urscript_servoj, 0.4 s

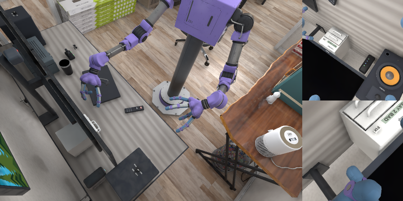R joints 44 14 52 48 -54 -4, 918 -365 171, 79 17 -59, 60 -5 80, 130, tips 0 -151 153, 110 0 179, 0 -1 170, 26 0 113. L joints 19 17 100 -151 92 112, 693 192 242, 53 -63 -57, -37 44 -82, 195, tips 0 110 179, 110 0 179, 0 -110 179, -110 0 179. Camera 1205 226 1209, -45 -19 -87, -54 83 10
servoj([0.7607, 0.2402, 0.9047, 0.8351, -0.9470, -0.0779]) # right
rq_move(85) # right
set_thumb([0.000, -0.151, 0.153]) # right
set_index([0.110, 0.000, 0.179]) # right
set_middle([0.000, -0.001, 0.170]) # right
set_ring([0.026, 0.000, 0.113]) # right
servoj([0.3368, 0.3034, 1.7428, -2.6396, 1.6128, 1.9509]) # left
rq_move(0) # left
set_thumb([0.000, 0.110, 0.179]) # left
set_index([0.110, 0.000, 0.179]) # left
set_middle([0.000, -0.110, 0.179]) # left
set_ring([-0.110, 0.000, 0.179]) # left

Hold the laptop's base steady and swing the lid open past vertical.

servoj([0.8529, 0.2387, 0.6356, 0.8971, -0.6106, -0.4959]) # right
set_index([0.109, 0.000, 0.179]) # right
set_middle([0.000, 0.000, 0.170]) # right
set_ring([0.026, 0.000, 0.114]) # right
